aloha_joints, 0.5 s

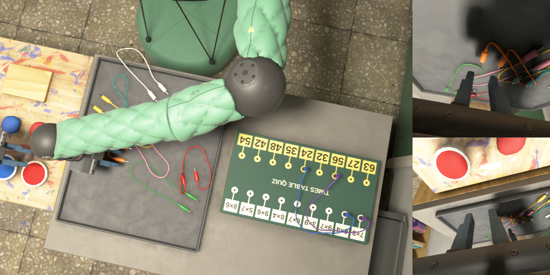R joints 97 74 -104 107 -66 60 128, 726 -409 112, 12 52 -85, -98 22 0, 26. L joints 101 -3 -113 85 -86 97 -18, 723 -176 71, 11 52 -85, -98 22 0, 26. Torso joints 580. Base. Camera 801 86 1137, -13 0 -99, -1 100 0
[1.766, -0.054, -1.980, 1.492, -1.507, 1.701, -0.310, 0.23, 1.693, 1.283, -1.814, 1.867, -1.148, 1.055, 2.227, 0.23, 0.580, 0.000, 0.000, 0.000]

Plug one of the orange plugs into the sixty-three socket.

[1.746, -0.060, -1.997, 1.487, -1.533, 1.683, -0.312, 0.23, 1.693, 1.283, -1.814, 1.867, -1.147, 1.056, 2.226, 0.23, 0.579, 0.000, 0.000, 0.000]
